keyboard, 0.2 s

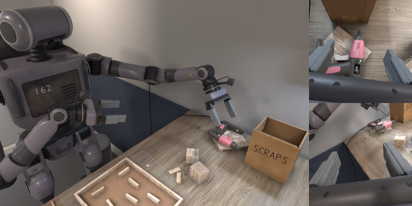R -132 415 671, 90 19 39, 37 12 -92, 82. L 294 478 715, 39 77 -50, -80 1 -60, 94. Camera 612, 0 49 87, 100 0 0

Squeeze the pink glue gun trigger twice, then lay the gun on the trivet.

L> a2 r9 w3
